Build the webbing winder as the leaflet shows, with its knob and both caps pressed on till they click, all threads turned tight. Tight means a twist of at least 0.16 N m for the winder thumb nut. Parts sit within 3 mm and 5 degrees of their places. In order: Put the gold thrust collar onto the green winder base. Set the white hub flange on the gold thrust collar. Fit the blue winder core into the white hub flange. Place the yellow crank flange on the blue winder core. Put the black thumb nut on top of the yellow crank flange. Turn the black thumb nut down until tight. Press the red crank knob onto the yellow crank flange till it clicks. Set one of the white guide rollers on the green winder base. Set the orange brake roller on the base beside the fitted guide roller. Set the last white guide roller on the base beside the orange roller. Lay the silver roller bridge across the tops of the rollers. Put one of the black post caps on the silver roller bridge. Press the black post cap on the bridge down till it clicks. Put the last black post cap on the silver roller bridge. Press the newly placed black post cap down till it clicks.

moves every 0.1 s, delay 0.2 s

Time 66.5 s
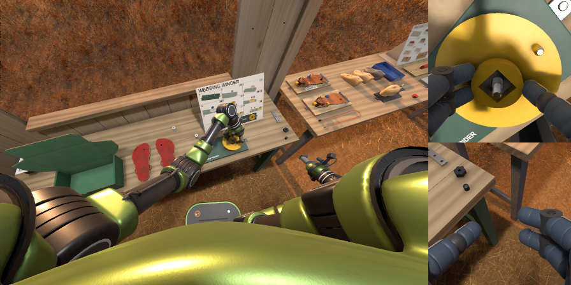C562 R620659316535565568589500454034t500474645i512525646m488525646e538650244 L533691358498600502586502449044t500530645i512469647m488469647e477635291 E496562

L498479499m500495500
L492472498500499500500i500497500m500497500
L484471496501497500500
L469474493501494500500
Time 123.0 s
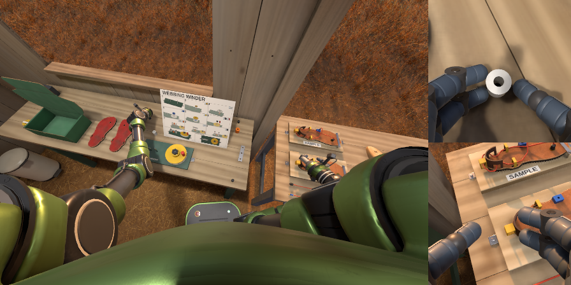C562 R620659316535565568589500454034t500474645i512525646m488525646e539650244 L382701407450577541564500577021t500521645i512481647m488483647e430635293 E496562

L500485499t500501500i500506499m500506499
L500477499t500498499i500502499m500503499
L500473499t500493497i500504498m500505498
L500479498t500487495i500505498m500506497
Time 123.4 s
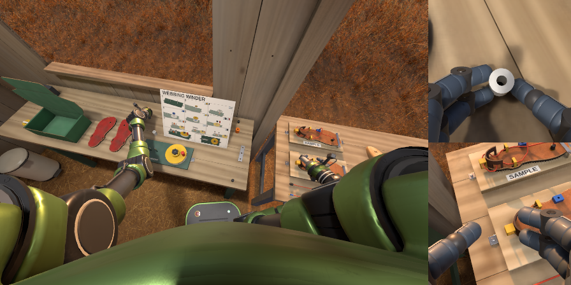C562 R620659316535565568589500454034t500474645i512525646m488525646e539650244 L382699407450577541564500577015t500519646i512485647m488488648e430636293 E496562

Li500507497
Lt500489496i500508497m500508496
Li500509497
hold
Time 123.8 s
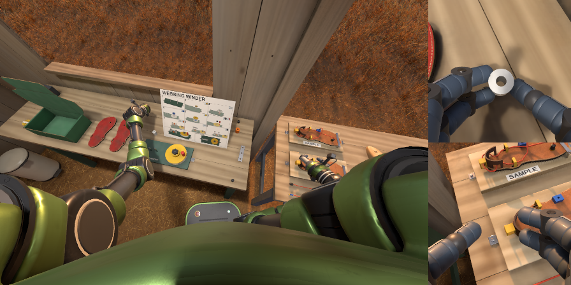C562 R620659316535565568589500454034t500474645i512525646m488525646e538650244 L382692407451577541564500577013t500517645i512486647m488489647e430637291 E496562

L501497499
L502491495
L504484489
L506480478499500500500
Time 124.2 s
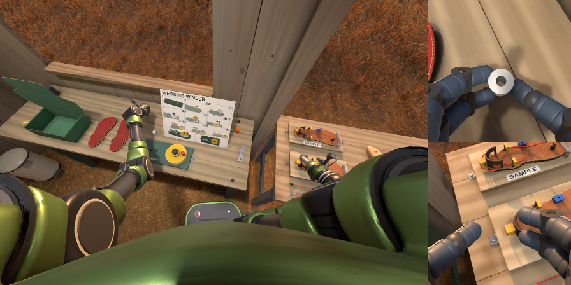C562 R620659316535565568589500454034t500474645i512525646m488525646e539650244 L382692407450577541564500577013t500517645i512486647m488489646e430637291 E496562

L508479466
L511481455
L513482447499499500500
L515485443498499500500
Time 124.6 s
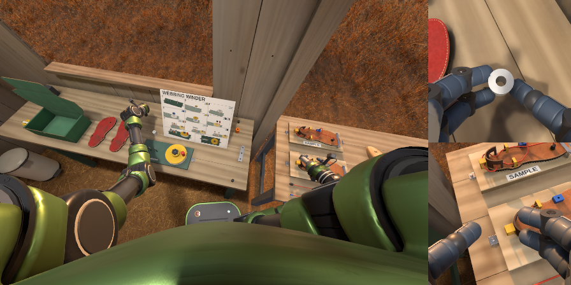C562 R620659316535565568589500454034t500474645i512525646m488525646e539650244 L384686401451577541564501577013t500517645i512486647m488489646e433641285 E496562

L515487441
L515490440498500499500
L515492439498500499500
L516495439497500499500
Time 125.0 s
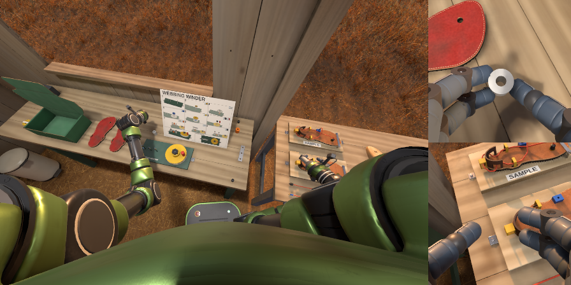C562 R620659316535565568589500454034t500474645i512525646m488525646e538650244 L389681383451578539563501577013t500517645i512486647m488489646e439649268 E496562

L515498440
L514502445
L513505451498499500500
L510511462
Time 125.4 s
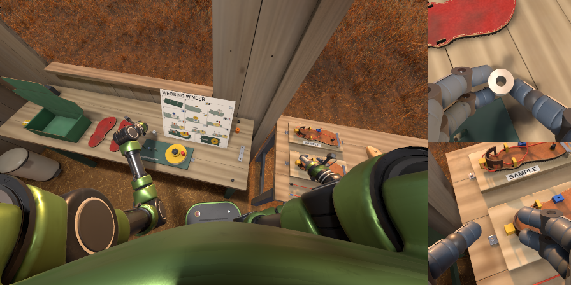C562 R620659316535565568589500454034t500474645i512525646m488525646e539650244 L394679362451579537564503577013t500517645i512486647m488489646e446653251 E496562

L507513473
L503511485
L501506493
hold
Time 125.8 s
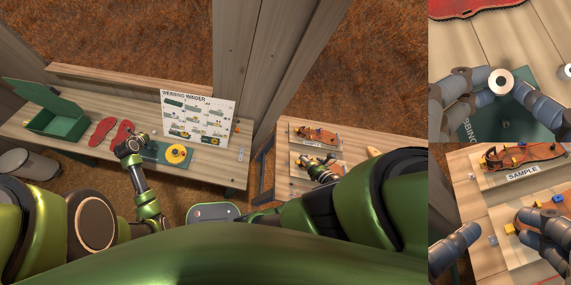C562 R620659316535565568589500454034t500474645i512525646m488525646e538650244 L398682348451580536563504577013t500517645i512486647m488489646e452653239 E496562

hold
hold
L500502499500501499500
L500504499
L500507499
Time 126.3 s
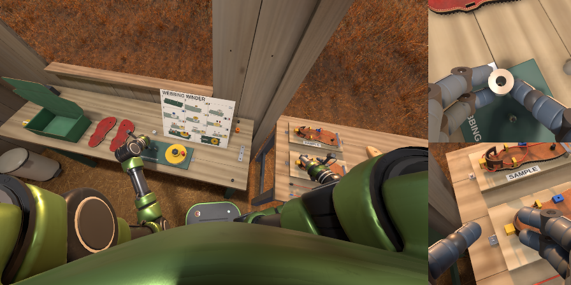C562 R620659316535565568589500454034t500474645i512525646m488525646e539650244 L399683346451580536563504578013t500517645i512486647m488489646e453653237 E496562

L500508499500500499500
L500510499
L499511499
L500516499
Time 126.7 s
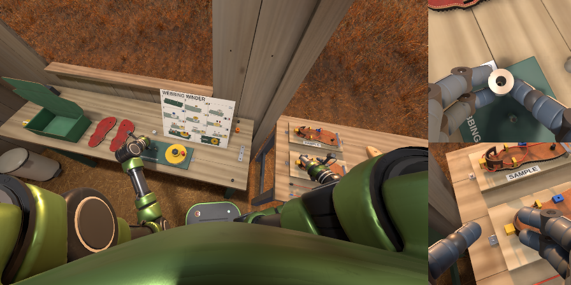C562 R620659316535565568589500454034t500474645i512525646m488525646e538650244 L399685346452580536564503577013t500517645i512486647m488489646e453653237 E496562

L500519499
L500521499
L500519499
L500516499
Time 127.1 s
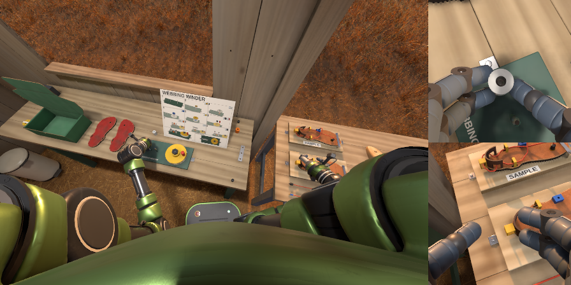C562 R620659316535565568589500454034t500474645i512525646m488525646e538650244 L399691346453581536564503577012t500517645i512486647m488489646e453653236 E496562

L500512499
hold
L500503499
hold
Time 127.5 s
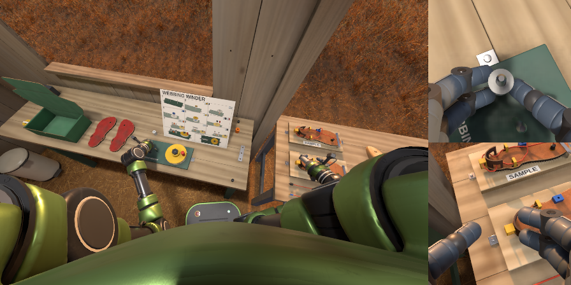C562 R620659316535565568589500454034t500474645i512525646m488525646e539650244 L398697346453580536564503577012t500517645i512486647m488489646e453653236 E496562

hold
R491501507500496500500t500495500i500504500m500504500 Lt500493498i500507498m500505499
R482503516499491501500t500487500i500513500m500513500 Lt500498499i500502499m500502499
R471506526498486501500m500512500 Lt500501500i500499500m500499500
R464508532498483501500 Lt500502500i500498500m500498500
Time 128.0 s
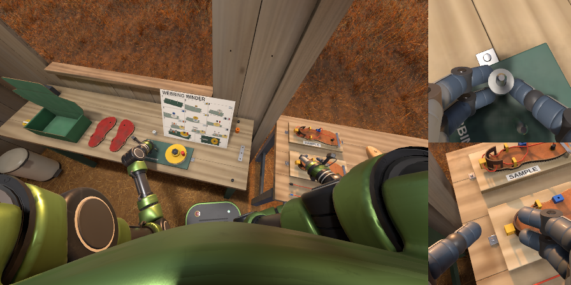C562 R619659317535565568589500455035t500474645i512526646m488526646e538650244 L398697346453580536564503577012t500517645i512486647m488489646e453653236 E496562

R459509536498481501500 L500500500t500503500i500497500m500497500
R456509538497479501500 L500497500t500504500i500496500m500496500
R456510539497479501500 L500489500t500507500i500493500m500488500
R455511540497478501500 L501480499t500504500m500490500
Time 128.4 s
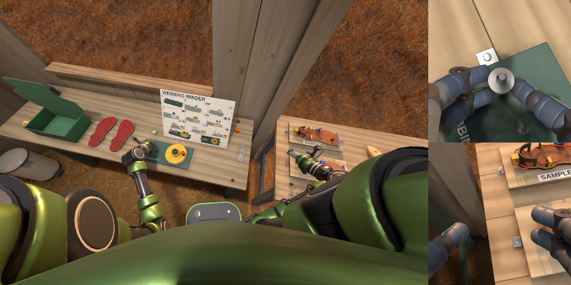C562 R607661327521567571596500471058t500462645i512537646m488537646e542651241 L398698346453581536564503577017t500519645i512484647m488488646e453653236 E496562

R455511540498478501500 L501470499
R455512540498478500500 L500464498
R455512540497479500500 L497461494499501499500t500500501
R455513541497479500500 L494462487498502498500
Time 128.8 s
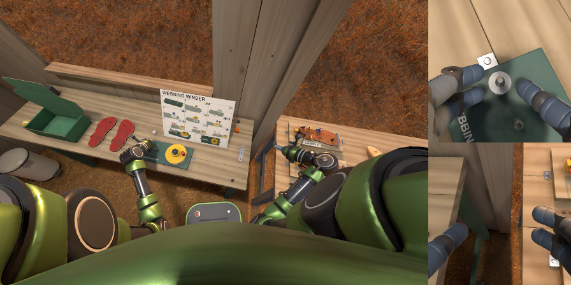C562 R591665341503570572600500496059t500461645i512538646m488537646e550652241 L399692346453581536564503577030t500525645i512477647m488478646e453653236 E496562

R455513541497478500500 L490463475497503496500
R456514540498478500500 L486465463497505495500
R456514540498479500500 L482467453497506496500
R456516539497479500500 L480470448499507498500
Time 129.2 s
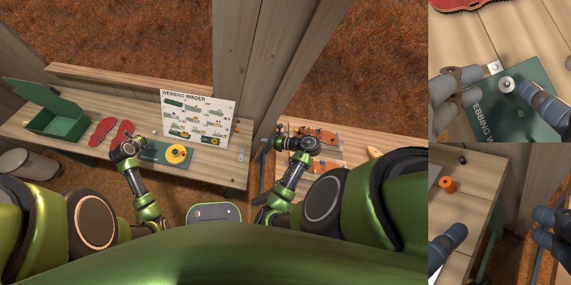C562 R575670355485572568598500522059t500461645i512538646m488537646e559653249 L397679342455582535565503576031t500525646i512477647m488477646e453653237 E496562

R456518539497479499500 L479473445502508501500
R457520538497480499500 L480476443505508503500
R461521535498482499500 L479478442508508506500
R466522531499484499500 L480481443511508508500
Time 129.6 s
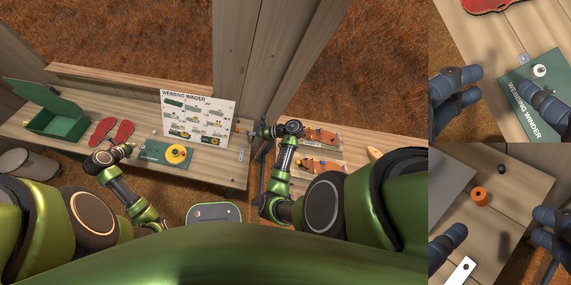C562 R559676368469575559589500546059t500461645i512538646m488537646e564652263 L391669326461584538571502570031t500525646i512477647m488477646e457653235 E496562

R475523522499488499500 L482484449512507509500
R483521515500492499500 L485487457513506510500
R491515507500496500500 L488491466511504509500
L491494474509503507500
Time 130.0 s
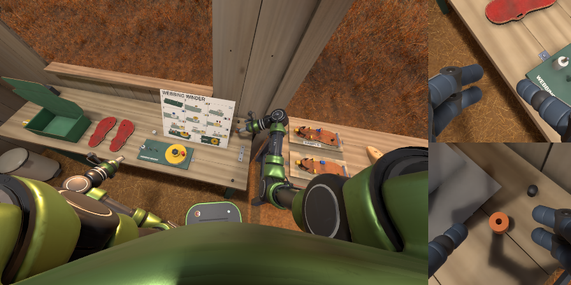C562 R546684379460576550578500562059t500461645i512538646m488537646e566649278 L385661307459576551578500563031t500525646i512477647m488477646e467651235 E496562

L495497485
L498498493
L500500498501500500500
L500500499
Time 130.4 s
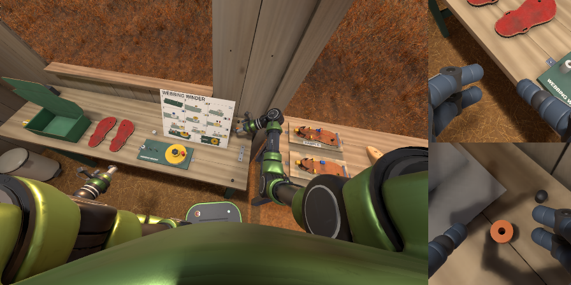C562 R544688381458576549576500565059t500461645i512538646m488537646e565648281 L381658297455565561581500559031t500525646i512477647m488477646e472650239 E496562

hold
R500500499t500504500i500496500m500496500
R500505499t500505500i500495500m500495500
R500511499t500505500
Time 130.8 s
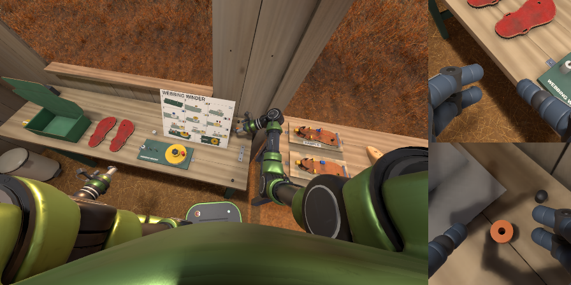C562 R544688381458576549576500565059t500461645i512538646m488537646e565648281 L381658297455565562581499559031t500525646i512477647m488477646e472650239 E496562

R499517500t500505500i500495500m500495500
R499521500500500499500t500505500i500496500m500495500
R499522500t500505500i500496500m500495500
R499521500t500505500i500496500m500495500
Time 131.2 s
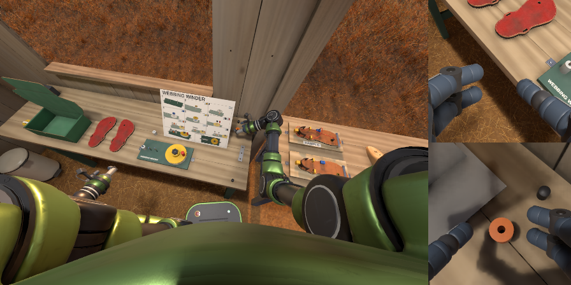C562 R544692382458576549576500565048t500467646i512533646m488532646e565648281 L381658297455565562581499559031t500525646i512477647m488477646e472650239 E496562

R500517500t500505500i500496500m500495500
R500513500t500505500i500496500m500495500
Rt500505500i500496500m500495500
R500503499t500505500i500496500m500495500
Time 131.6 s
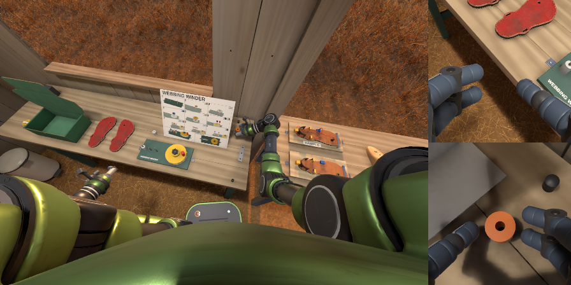C562 R544699382458577549576500565037t500473646i512528646m488526646e565648281 L381658297455565562581499559031t500525646i512477647m488477646e472650239 E496562

Rt500505500i500496500m500495500
Rt500505500i500496500m500495500
R500499499t500505500i500496500m500495500
R500498499t500505500i500496500m500495500
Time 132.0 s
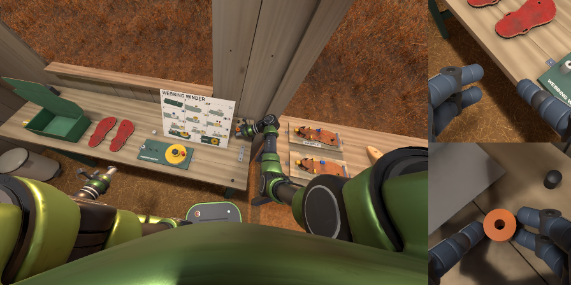C562 R544701382458577549576500565026t500479646i512524646m488521646e565648281 L381658297455565562581499559031t500525646i512477647m488477646e472650239 E496562

R500492499t500499500i500496501m500501500
R500485499t500502499i500501500m500499499
R500477499t500506498i500498499m500495498
R500473499t500511496i500495498m500492498
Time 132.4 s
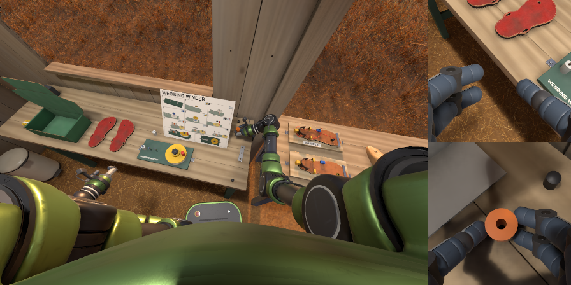C562 R544700382458577549576500565023t500480646i512521647m488520647e565648281 L381658297455565562581499559031t500525646i512477647m488477646e472650239 E496562

R500479499t500512495i500492497m500490497
Rt500511496
hold
Rt500509497i500492498
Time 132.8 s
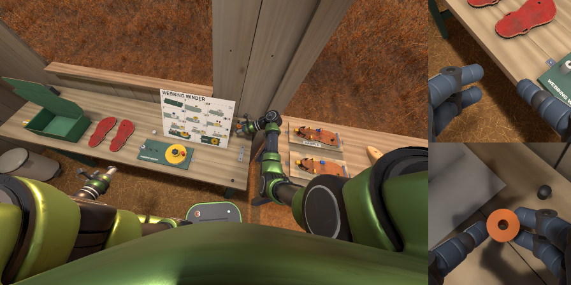C562 R544692382459577549576500565020t500483645i512521646m488519647e565648281 L381658297455565562581499559031t500525646i512477647m488477646e472650239 E496562

hold
R499498498
R497493493500499500500
R495488485
R492484472
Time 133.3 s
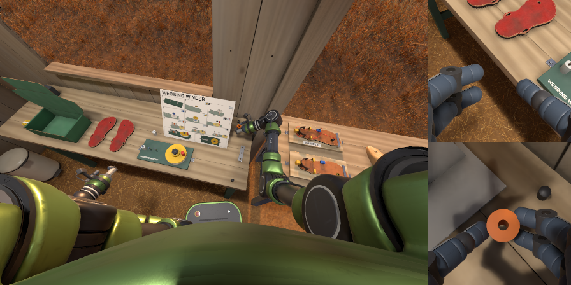C562 R544692382458577549576500565020t500483645i512521646m488519647e565648281 L381658297455565562581499559031t500525646i512477647m488477646e472650239 E496562

R489484460499499499500
R486484449499498499500
R483485444499497499500
R478487442500496499500
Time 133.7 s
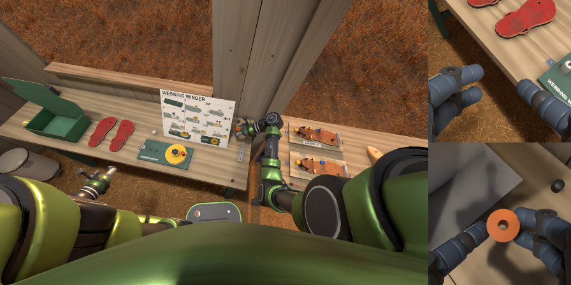C562 R541687372458577548575499566020t500483645i512521646m488519647e564650273 L381658297455565562581499559031t500525646i512477647m488477646e472650239 E496562

R472489443500496499500
R465491445500495499500
R460492448499495500500
R455493453499495500500
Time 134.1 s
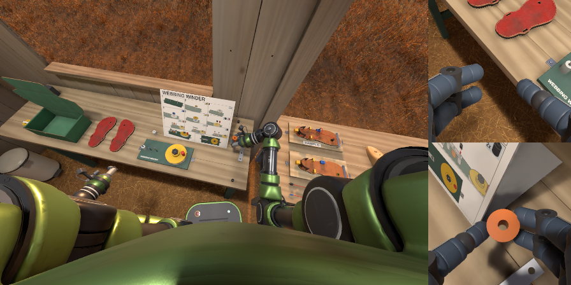C562 R533682352458578546572498569020t500483645i512521646m488519647e561653256 L381658297455565562581499559031t500525646i512477647m488477646e472650239 E496562

R452494457500496500500 L500499499
R448495461500496499500
R446495464500496499500
R443495468500495500500
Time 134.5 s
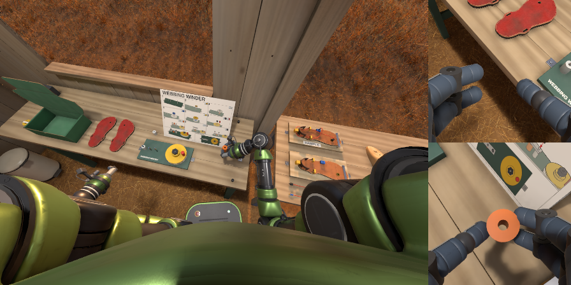C562 R518680336457579543569498573020t500483645i512521646m488519647e561653242 L381658297455565562581499559031t500525646i512477647m488477646e472650239 E496562

R441496472500495500500
R439497477500495500500
R437497482500495500500
R435498488500495500500
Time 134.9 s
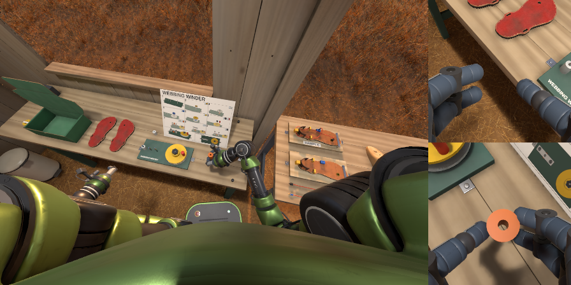C562 R498679325456580541565497576020t500483645i512521646m488519647e565652237 L381658297455565562581499559031t500525646i512477647m488477646e472650239 E496562

R434498493500495500500
R434499499500495499500
R434499504500495499500
R434500509500496500500
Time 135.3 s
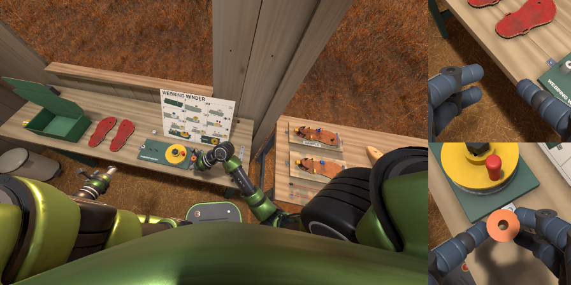C562 R476678320454580539561496579020t500483645i512521646m488519647e565653245 L381658297455565562581499559031t500525646i512477647m488477646e472650239 E496562

R435500512500496500500
R437501516500496500500
R438501519500496499500
R439502522500496499500
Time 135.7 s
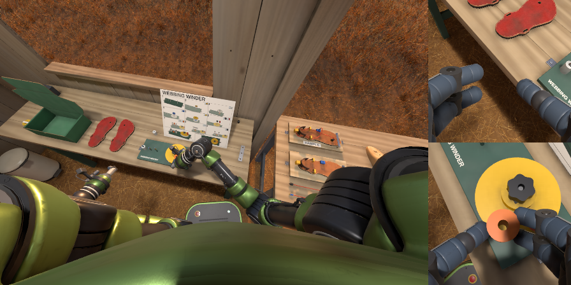C562 R453679323453581537557495582020t500483645i512521646m488519647e553653258 L381658297455565562581499559031t500525646i512477647m488477646e472650239 E496562

R440503525500496500500
R442504527500496500500
R444505529500497500500
R449506529500497500500
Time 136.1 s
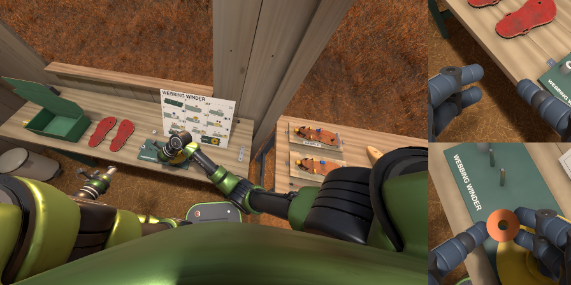C562 R432680331453581534553495585020t500483645i512521646m488519647e536648271 L381658297455565562581499559031t500525646i512477647m488477646e473650239 E496562

R455508527501498500500t500508498i500491497m500489496
R465510522501498500500
R475511517
R486508510500499500500
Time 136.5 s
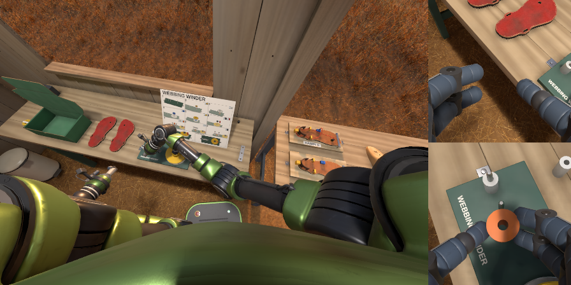C562 R414683340452581533550494587020t500482645i512520646m488519646e519637283 L381659297455565562581499559031t500525646i512477647m488477646e473650239 E496562

hold
Rt500510496i500494498m500491497
hold
hold
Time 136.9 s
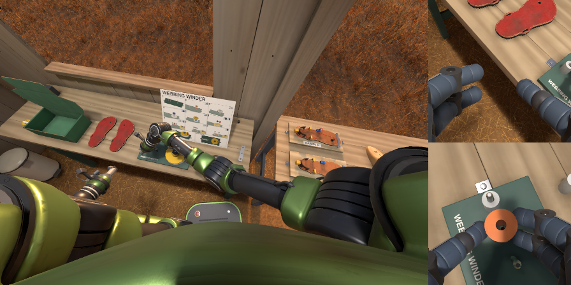C562 R408686344452582532549494587020t500481646i512520646m488518646e512630288 L381659297455565562581499559031t500525646i512477647m488477646e473650239 E496562

hold
R501502500499500502500
R502504501498500504500
R502506501498500504500
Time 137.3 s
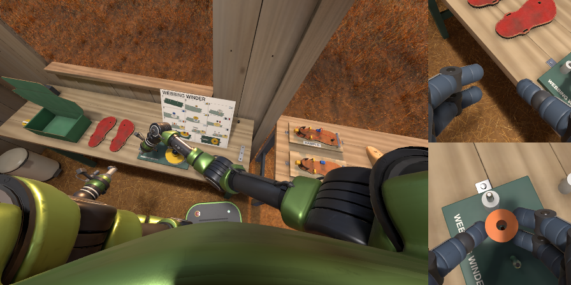C562 R408685344452582532549494587020t500482645i512520646m488518646e512630288 L381658297455565562581499559031t500525646i512477647m488477646e473650239 E496562

R502507500498500503500
R501508499
R501509499
R501512499
